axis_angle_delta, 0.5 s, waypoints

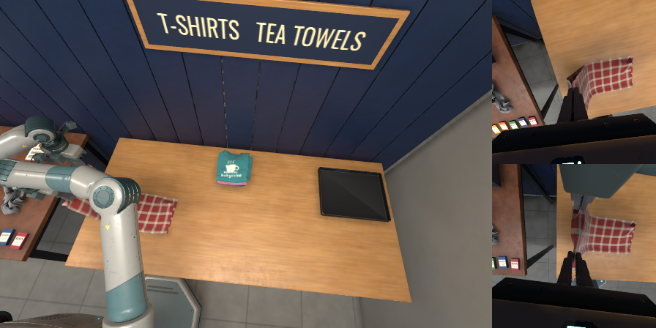R 512 201 1091, 7 1 -100, -9 -100 -2, 8. L 635 194 1091, -7 1 -100, -9 -100 -1, 2. Base. Camera 278 -496 1970, 47 2 -88, 10 -99 4

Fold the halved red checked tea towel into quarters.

right position: -0.4 -6.7 -3.4; rotation: 0.99 -0.02 0.16 2.7; gripper: 0.6
left position: -0.4 -6.6 -3.4; rotation: 0.97 -0.07 0.21 3.0; gripper: 0.0
base: 0.0 0.0 0.0
